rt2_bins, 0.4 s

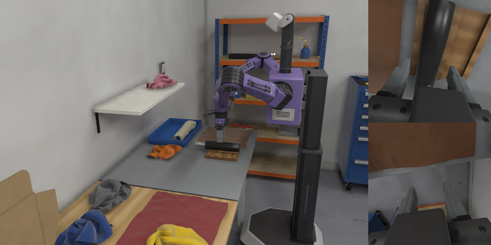R 397 -244 133, 0 0 -100, 100 -1 0, 47. L 364 155 84, 0 0 -100, 1 100 0, 67. Base. Camera 57 1772 732, 29 -90 -32, -95 -30 -3

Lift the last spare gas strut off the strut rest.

0 128 128 128 128 128 128 127 129 128 103 128 128 128 74 128 128 128
